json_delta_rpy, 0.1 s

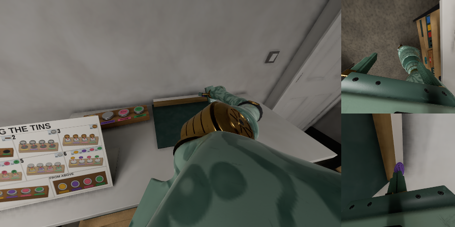R 95 -924 76, 33 -75 -57, 43 -42 80, 0. L 360 309 329, 0 0 -100, 0 -100 0, 110. Base. Head -70 39. Camera 85 -81 536, 27 -73 -63, -94 -34 0

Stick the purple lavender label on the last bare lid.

{"right": {"position": {"x": 7.1, "y": 6.0, "z": 17.5}, "rotation": {"roll": 0.6, "pitch": -0.1, "yaw": 0.2}}}
